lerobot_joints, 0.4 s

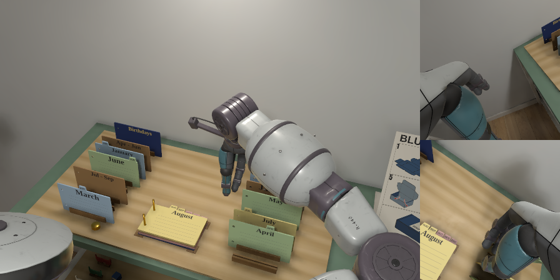R joints 152 61 -98 112 92 -91 59, 674 -279 171, -34 5 -94, 93 -15 -34, 14, tips 21 41 154, 34 75 155, 9 75 155. L joints 87 73 -9 113 77 -101 25, 632 494 242, 0 0 -100, -100 0 0, 119, tips 21 13 152, 30 -130 154, 6 -130 154. Torso joints 277. Base. Camera -190 -407 985, 78 16 -61, 21 -98 1
{"right_j1.pos": 152.3, "right_j2.pos": 60.8, "right_j3.pos": -97.5, "right_j4.pos": 111.5, "right_j5.pos": 92.5, "right_j6.pos": -91.1, "right_j7.pos": 59.0, "right_grip.pos": 12, "right_thumb_x.pos": 21.1, "right_thumb_y.pos": 40.6, "right_thumb_z.pos": 153.6, "right_index_x.pos": 33.6, "right_index_y.pos": 75.1, "right_index_z.pos": 154.8, "right_middle_x.pos": 8.9, "right_middle_y.pos": 75.2, "right_middle_z.pos": 154.6, "left_j1.pos": 86.5, "left_j2.pos": 72.9, "left_j3.pos": -8.8, "left_j4.pos": 113.0, "left_j5.pos": 76.5, "left_j6.pos": -100.8, "left_j7.pos": 25.1, "left_grip.pos": 100, "left_thumb_x.pos": 21.4, "left_thumb_y.pos": 13.5, "left_thumb_z.pos": 151.9, "left_index_x.pos": 29.9, "left_index_y.pos": -129.6, "left_index_z.pos": 153.6, "left_middle_x.pos": 5.8, "left_middle_y.pos": -130.1, "left_middle_z.pos": 154.5, "t1.pos": 277.0, "forward.pos": 0.0, "left.pos": 0.0, "turn_left.pos": 0.0}

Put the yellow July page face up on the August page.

{"right_j1.pos": 150.7, "right_j2.pos": 77.0, "right_j3.pos": -91.9, "right_j4.pos": 122.0, "right_j5.pos": 80.1, "right_j6.pos": -86.2, "right_j7.pos": 52.9, "right_grip.pos": 12, "right_thumb_x.pos": 21.2, "right_thumb_y.pos": 39.9, "right_thumb_z.pos": 153.6, "right_index_x.pos": 33.5, "right_index_y.pos": 75.4, "right_index_z.pos": 154.8, "right_middle_x.pos": 8.8, "right_middle_y.pos": 75.6, "right_middle_z.pos": 155.1, "left_j1.pos": 86.7, "left_j2.pos": 72.9, "left_j3.pos": -8.9, "left_j4.pos": 113.0, "left_j5.pos": 76.5, "left_j6.pos": -101.0, "left_j7.pos": 25.1, "left_grip.pos": 100, "left_thumb_x.pos": 21.4, "left_thumb_y.pos": 13.5, "left_thumb_z.pos": 151.9, "left_index_x.pos": 29.9, "left_index_y.pos": -129.6, "left_index_z.pos": 153.6, "left_middle_x.pos": 5.8, "left_middle_y.pos": -130.1, "left_middle_z.pos": 154.5, "t1.pos": 276.8, "forward.pos": -0.1, "left.pos": 0.0, "turn_left.pos": 0.0}
